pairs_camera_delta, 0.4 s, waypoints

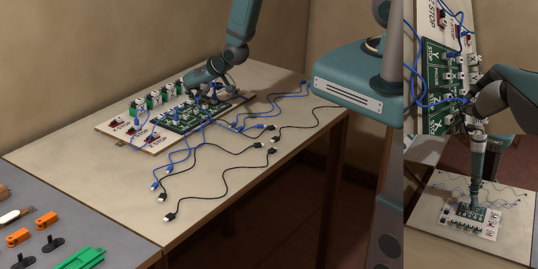R -16 -117 1832, 2 52 85, -100 -5 5, 1, tips 14 34 125, 16 56 126, 7 45 63. Base. Camera 867, -1 -87 -49

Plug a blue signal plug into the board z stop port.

position x=-5 y=+23 z=+18 rotation rx=+1.6 ry=-1.3 rz=-1.1 grip=-1 thumb thumb_x=+2 thumb_y=+15 thumb_z=-4 index index_x=+2 index_y=-13 index_z=-5 middle middle_x=+0 middle_y=-1 middle_z=+1 | base forward=+0 left=+0 turn_left=+0.0
